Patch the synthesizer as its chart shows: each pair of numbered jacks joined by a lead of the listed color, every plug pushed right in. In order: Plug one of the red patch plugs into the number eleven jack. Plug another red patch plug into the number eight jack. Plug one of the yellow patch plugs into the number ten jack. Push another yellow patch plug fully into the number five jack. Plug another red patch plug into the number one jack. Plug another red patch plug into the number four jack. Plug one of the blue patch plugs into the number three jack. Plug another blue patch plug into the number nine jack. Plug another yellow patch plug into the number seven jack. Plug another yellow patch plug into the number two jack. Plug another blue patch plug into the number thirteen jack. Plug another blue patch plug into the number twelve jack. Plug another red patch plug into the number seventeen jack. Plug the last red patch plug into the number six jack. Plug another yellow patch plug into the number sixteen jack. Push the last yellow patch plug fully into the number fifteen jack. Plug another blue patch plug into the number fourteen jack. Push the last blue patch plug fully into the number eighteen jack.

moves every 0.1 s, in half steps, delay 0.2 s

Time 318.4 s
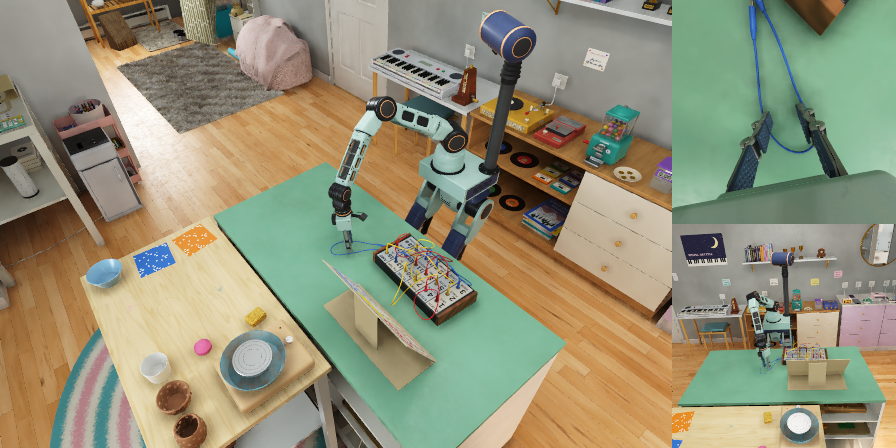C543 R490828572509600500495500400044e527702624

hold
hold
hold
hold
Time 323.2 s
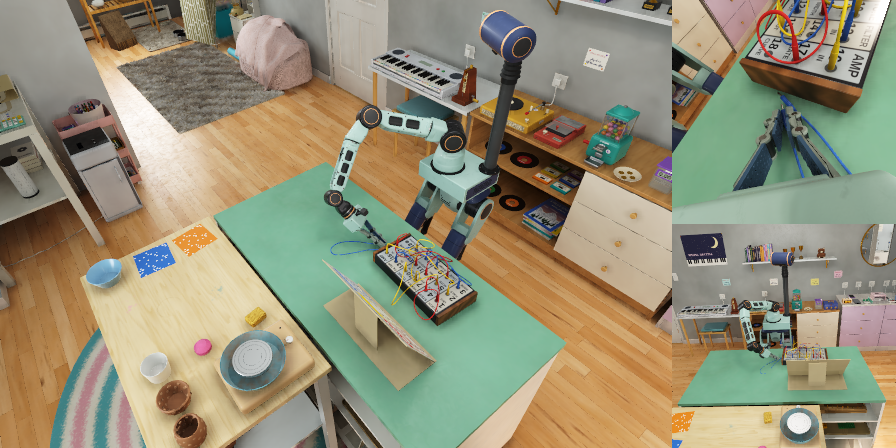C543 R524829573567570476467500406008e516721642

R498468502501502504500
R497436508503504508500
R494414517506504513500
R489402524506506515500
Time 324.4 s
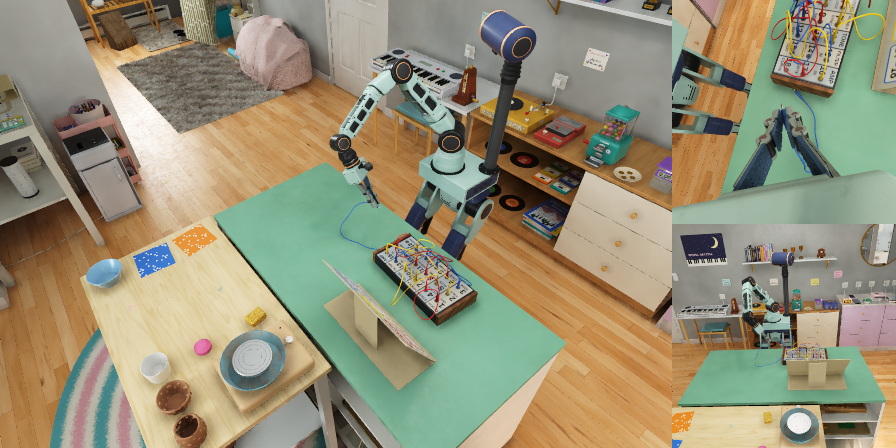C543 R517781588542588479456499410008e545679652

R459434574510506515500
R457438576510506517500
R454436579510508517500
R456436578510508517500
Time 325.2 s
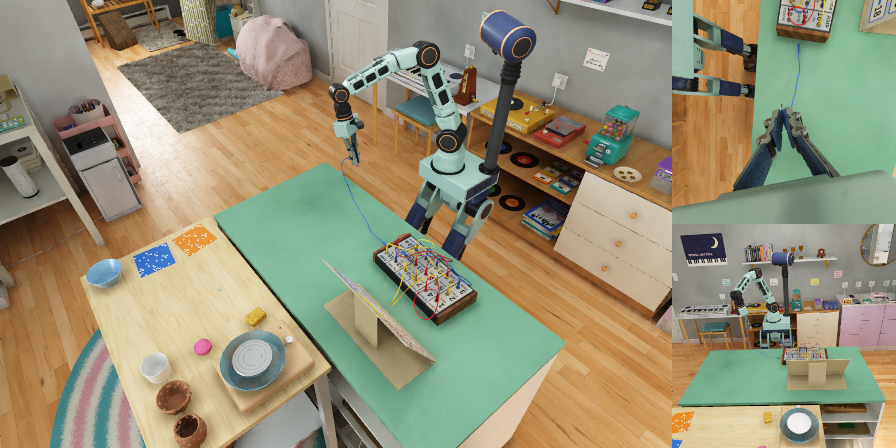C543 R500752621517598488445499416008e569665654

R455438576512508515500
R471452554512506515500
R492468519512506517500
R511490489510506515500
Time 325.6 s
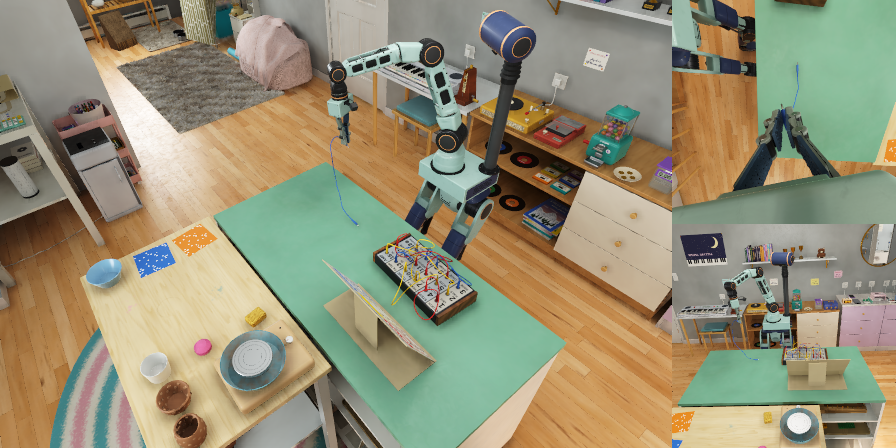C543 R491738638505600496441500420008e573664654

R521506473507504509500
R517512476505504505500
R506508487
hold
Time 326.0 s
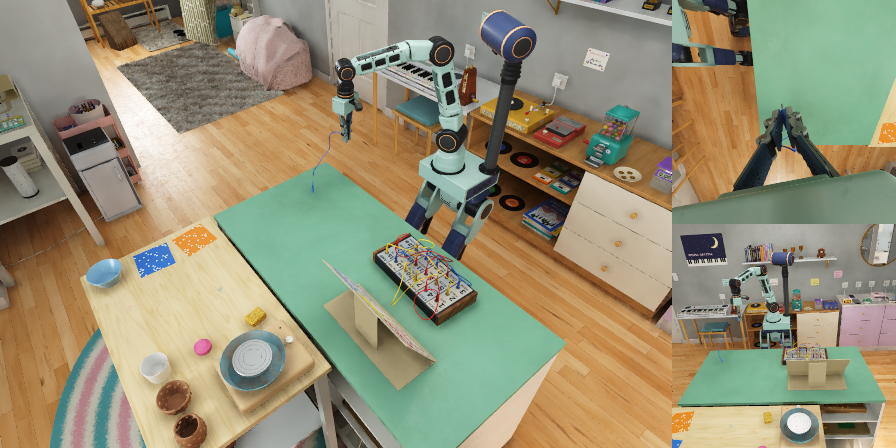C543 R493737635496600504437500422007e582661649

hold
hold
hold
R513512478502502504500
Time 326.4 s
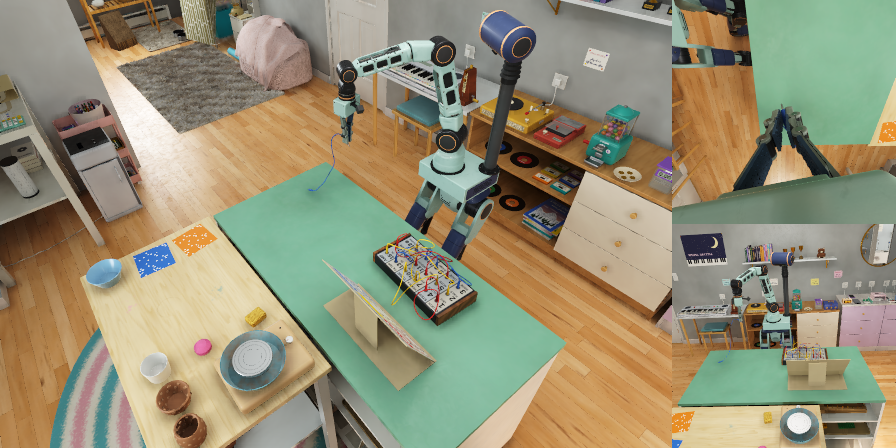C543 R493737635496600503437500422007e582661649

R531524456505504507500
R544532434509504511500
R550538423510506513500
R552542419510506513500
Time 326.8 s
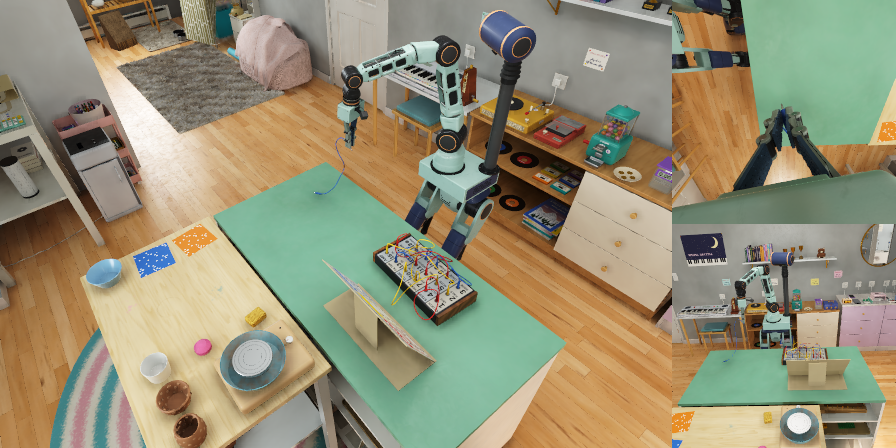C543 R497741628492600506435500424007e586660646

R556542416510506513500
R556540416512506513500
R556540416511508511500
R553542414509508511500
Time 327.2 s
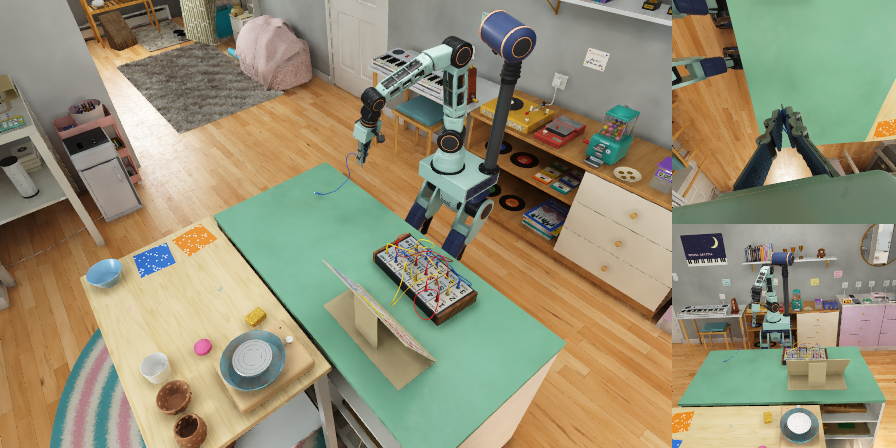C543 R508750610483597516432500427007e594659640

R553542414509506511500e443508497
R554540416510506513500e420516490
R552540417510508513500e410524471
R555542412509508511500
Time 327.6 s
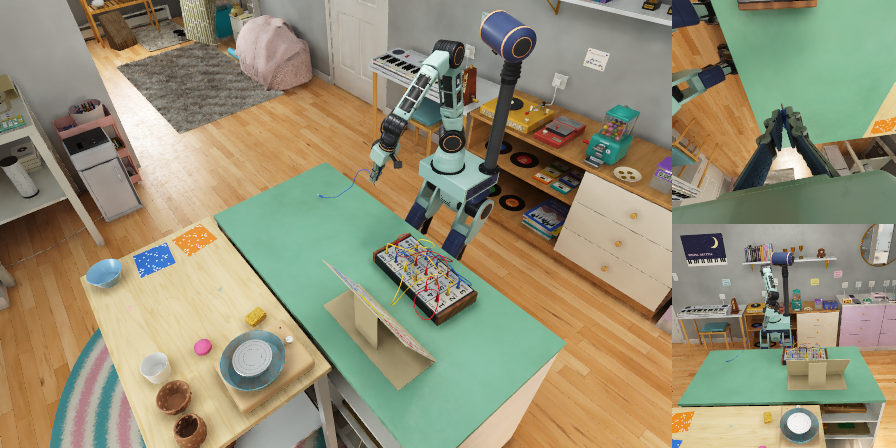C543 R520759591476594525429501430007e587660639

R554542416511506511500
R554542416511506511500
R553542414511508511500
R552542417511508511500
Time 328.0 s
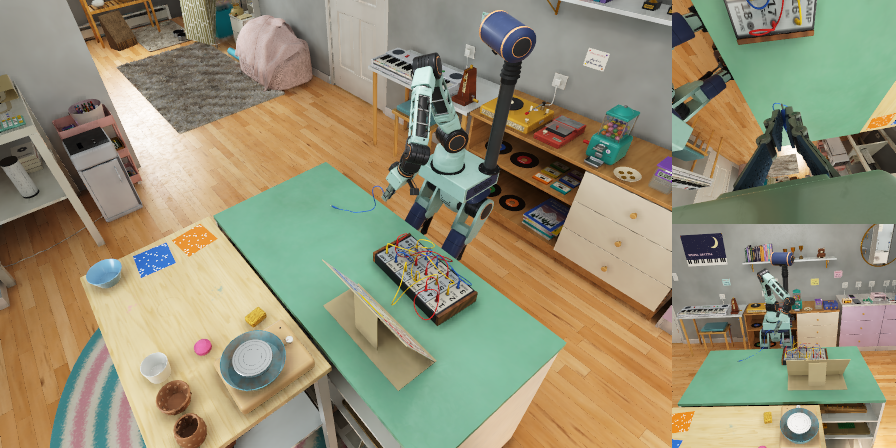C543 R533769570469588537425501434007e564669622

R554544416511506511500
R554550416511504511500e493576384
R550556421511506511500e503584387
R545568428511506511500e516590389
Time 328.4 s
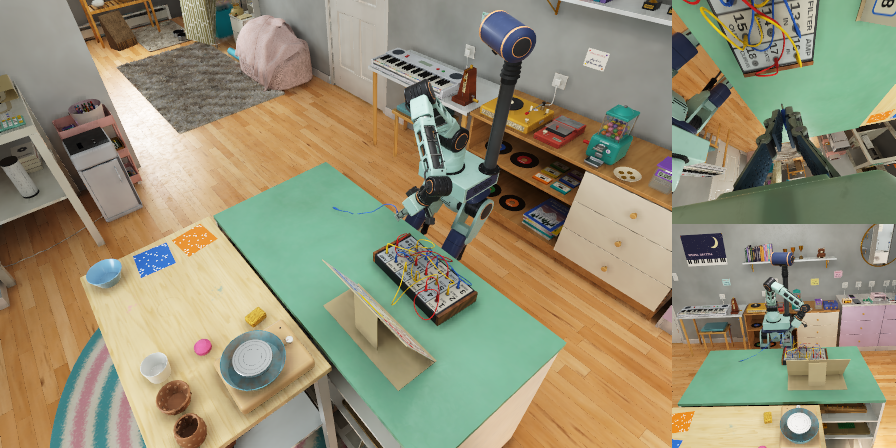C543 R543779551465581547421501439007e559684597

R538576439511506511500e526592402
R530578452509504511500e528588418
R521576463507504509500
R513560478502502504500
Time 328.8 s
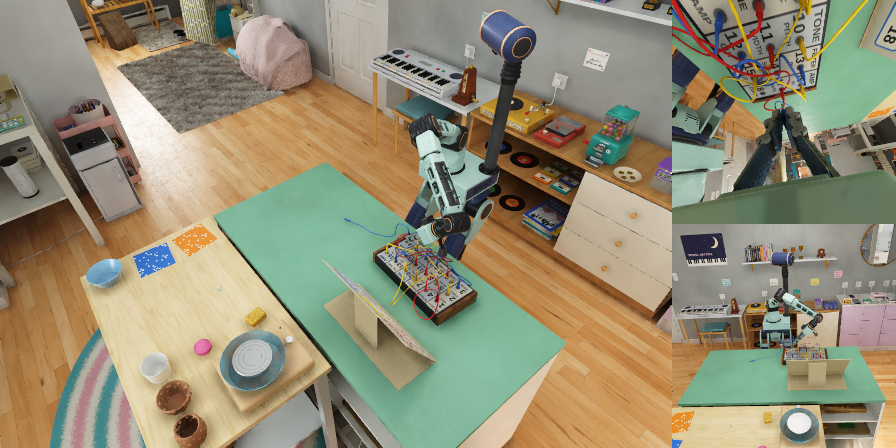C543 R551792538462574556418501443007e562700579

R508546487500500500500
R503524494
R502508498
hold
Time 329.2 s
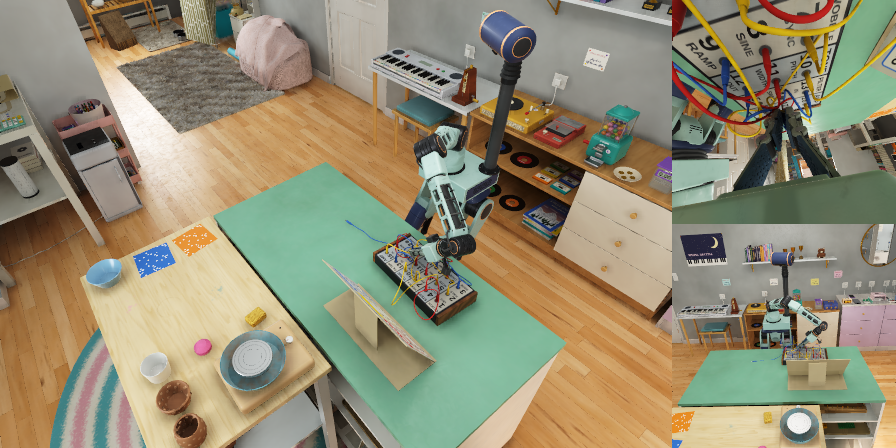C543 R554804534460571559417500444007e566713569

R500500500500500500500
R498500502
R490504515502500502500
R480508531504500503500
R482512533
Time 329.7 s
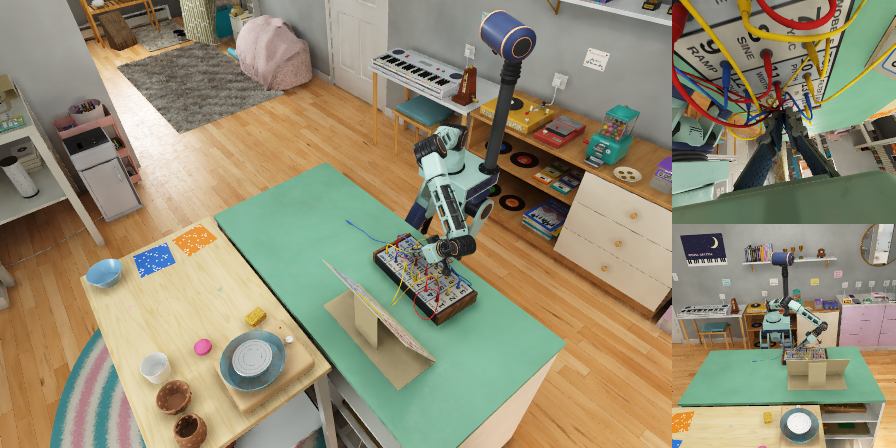C543 R554805534460571558417500444007e565713569

R491516525
R496518515
R499516504
R500514500
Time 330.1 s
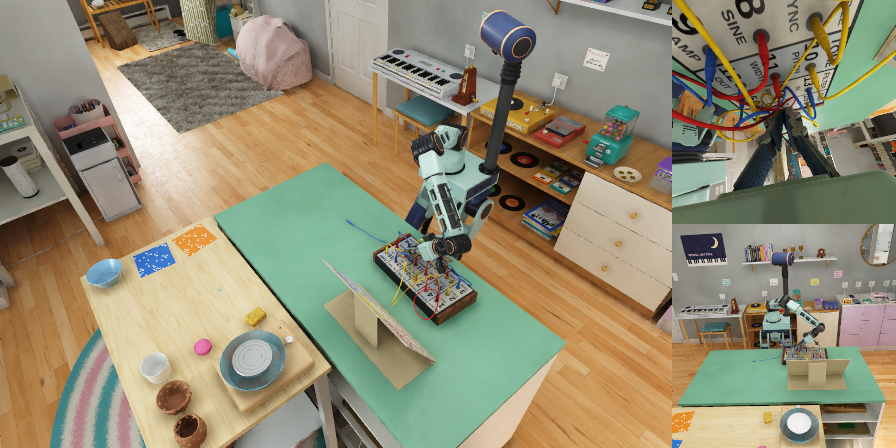C543 R551807540459569560417500444007e563712571

R502514500
R500512500
R500510498
hold
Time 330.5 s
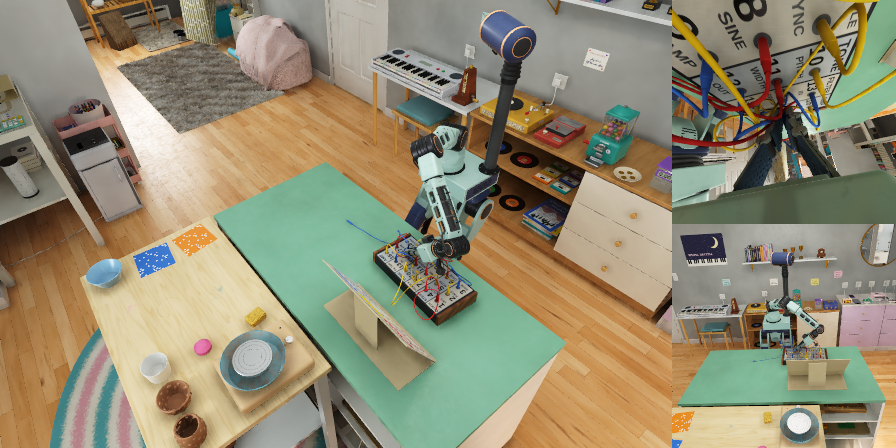C543 R551811541459569560417500444007e563714570

R500504500
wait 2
R500500500
R496498501
R480498505e483500508
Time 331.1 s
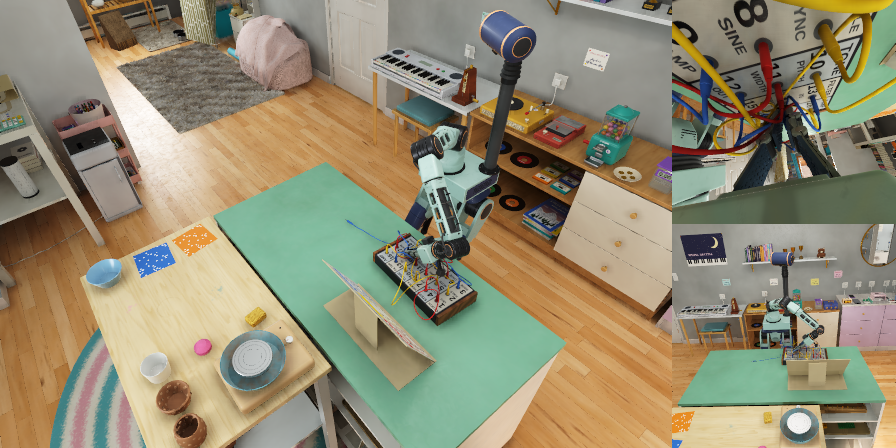C543 R551812541459569560417500444007e563715570

R463498509
R463500509
R473500508
hold
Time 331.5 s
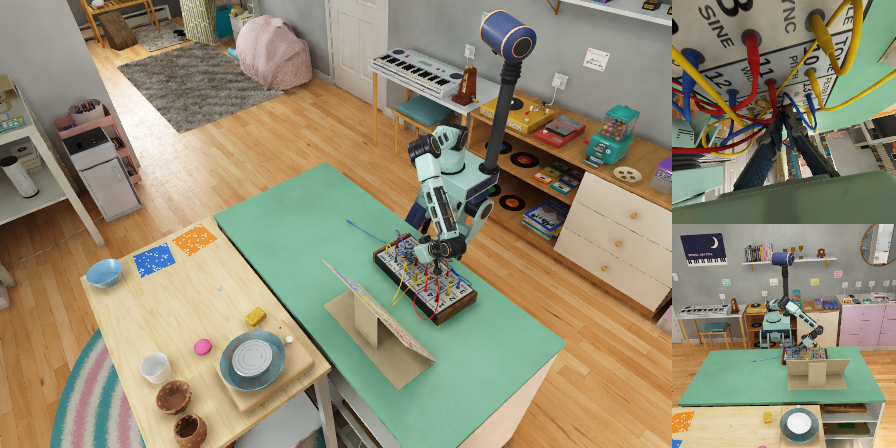C543 R547811542459569560417500444007e561714571

R498498500
R517496494
R531494492
R533498494
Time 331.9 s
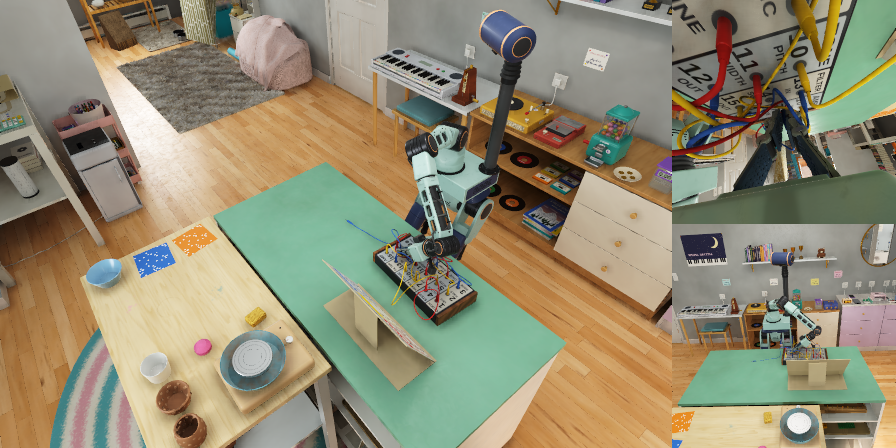C543 R544811542459569560417500444007e560714572

R524502495
R512506496
R504508499
R500510500
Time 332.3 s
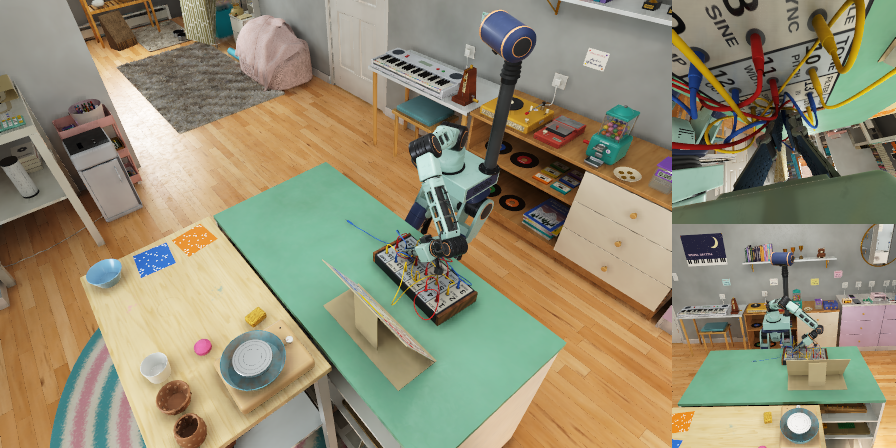C543 R549811541459569560417500444007e562714571

R500510500
hold
hold
hold
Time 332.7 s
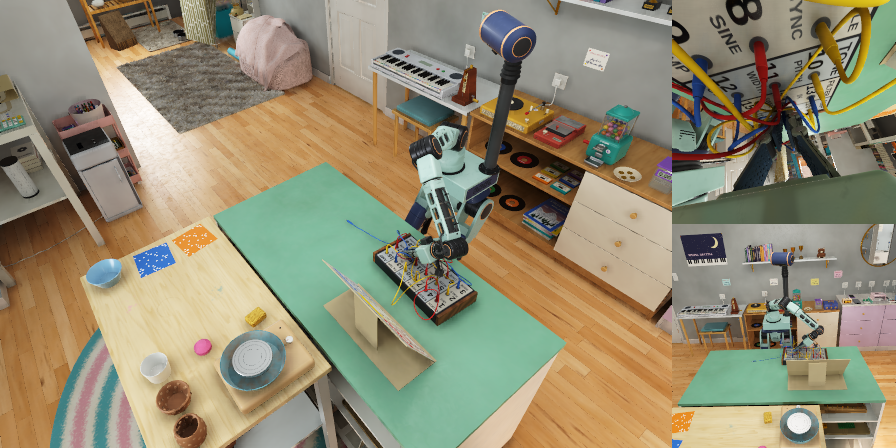C543 R549812541459569560417500444007e562715570

R500502500487500490500
R500500502473500479500
R498500502467500476500
R500500500471500478500e452454565
